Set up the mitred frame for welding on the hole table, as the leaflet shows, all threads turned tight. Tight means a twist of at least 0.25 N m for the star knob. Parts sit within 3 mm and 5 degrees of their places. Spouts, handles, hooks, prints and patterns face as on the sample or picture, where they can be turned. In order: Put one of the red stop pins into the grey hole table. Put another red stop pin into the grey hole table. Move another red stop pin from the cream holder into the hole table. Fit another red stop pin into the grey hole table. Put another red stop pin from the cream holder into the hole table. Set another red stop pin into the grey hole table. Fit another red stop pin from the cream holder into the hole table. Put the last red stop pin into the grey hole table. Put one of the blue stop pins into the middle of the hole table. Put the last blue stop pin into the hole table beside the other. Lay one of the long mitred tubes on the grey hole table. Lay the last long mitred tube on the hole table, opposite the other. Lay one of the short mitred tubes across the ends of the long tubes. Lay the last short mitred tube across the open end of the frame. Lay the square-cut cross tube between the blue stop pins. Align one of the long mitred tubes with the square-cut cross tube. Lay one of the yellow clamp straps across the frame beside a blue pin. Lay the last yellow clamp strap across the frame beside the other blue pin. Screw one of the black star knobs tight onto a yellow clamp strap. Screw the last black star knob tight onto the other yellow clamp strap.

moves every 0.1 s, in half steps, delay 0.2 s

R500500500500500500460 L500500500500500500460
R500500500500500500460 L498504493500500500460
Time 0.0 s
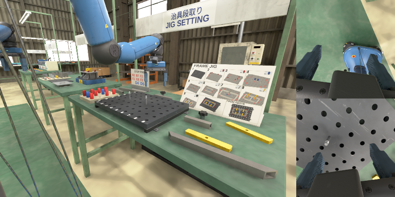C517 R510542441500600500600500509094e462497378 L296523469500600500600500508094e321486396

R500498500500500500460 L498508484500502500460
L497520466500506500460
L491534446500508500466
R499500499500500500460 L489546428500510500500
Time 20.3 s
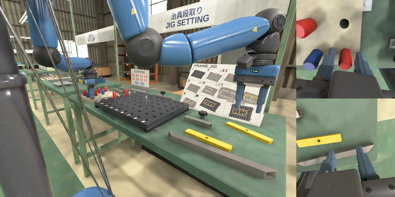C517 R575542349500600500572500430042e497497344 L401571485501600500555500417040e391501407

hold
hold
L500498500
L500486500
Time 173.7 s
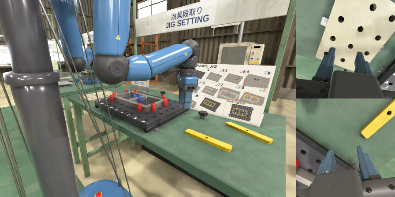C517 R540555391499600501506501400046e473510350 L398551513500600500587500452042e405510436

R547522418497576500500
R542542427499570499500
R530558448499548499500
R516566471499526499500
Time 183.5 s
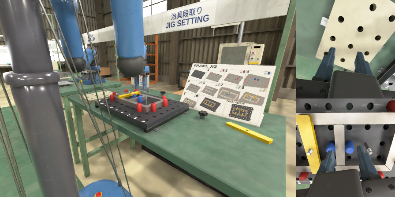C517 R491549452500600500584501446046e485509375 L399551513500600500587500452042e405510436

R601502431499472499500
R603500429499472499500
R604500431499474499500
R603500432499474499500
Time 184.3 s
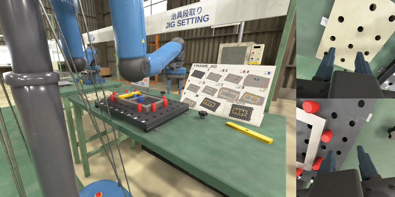C517 R536549422499600500599501486046e488510362 L399551513500600500587500452042e405510436

R604500431499472499500
R606500432499472499500
R606500432499472499500
R604500431499472499500
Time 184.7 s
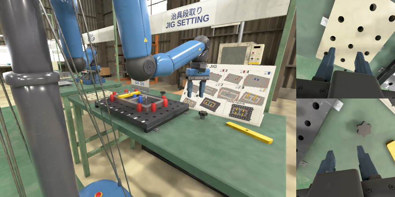C517 R558549408500600501600500507046e494510364 L398551513500600500587500452042e405510436

R603504432499474499500
R603512432500474497500
R600526435500474497500
R589550441499476499500
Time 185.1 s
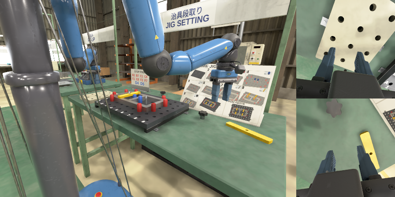C517 R581549393499600500596501527046e508507365 L399551513500600500587500452042e405510436

R571570454499480499500
R543578472499488499500
R521570487
R508552497
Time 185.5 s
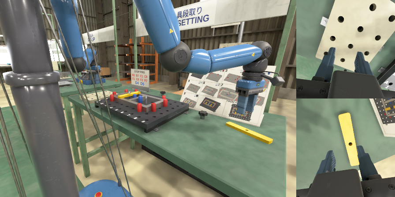C517 R599560380499600500590500544046e521502364 L399551513500600500587500452042e405510436

R503532500500500497500
R500516500
hold
hold
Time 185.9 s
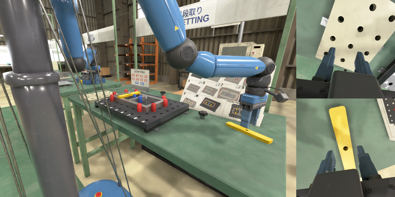C517 R602571378500600500589500545046e525500364 L399551513500600500587500452042e405510436

hold
hold
R499500501
hold
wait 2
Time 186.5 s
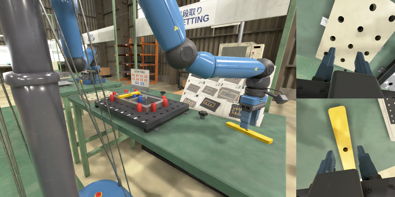C517 R602572378501600500589500545046e524500364 L399551513500600500587500452042e405510436

R500508500
R500514500
R501520499
R499524499
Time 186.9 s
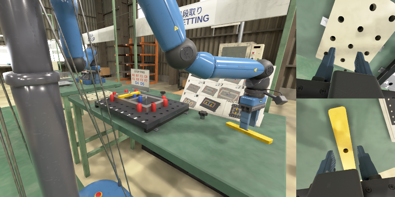C517 R602573379500600500589500545046e524500364 L399551513500600500587500452042e405510436

R500522500500498500500
R500516500
R500508500500500500500
hold
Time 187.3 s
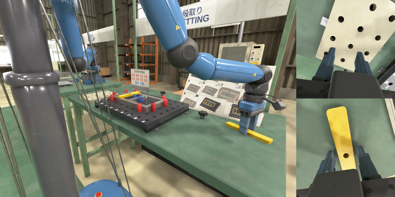C517 R602578378500600500589500546046e526500364 L399551513500600500587500452042e405510436

hold
R500498500500500500460 L500500500500500500512
R500500500500500500460
R500500500500500500460
hold
R500498500500500500470
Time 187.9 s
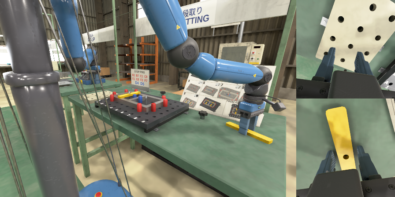C517 R602579378500600500589500546045e526499364 L399551513500600500587500452042e405510436

hold
R500496500 L501498499
R500484500 L513496501501494499500
R500468500 L530494503501488499500
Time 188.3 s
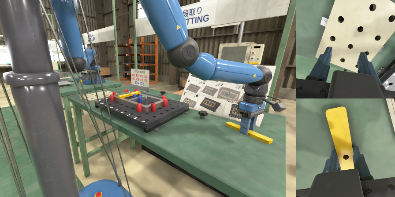C517 R602579378500600500589500546030e526499364 L399551513500600500587500452054e405510436

R500444500 L558490506501478496500
R494422503500502500500 L584486508504468493500
R476406513500508500500 L604482510504460493500
R455402527500516500500 L613480511504456493500
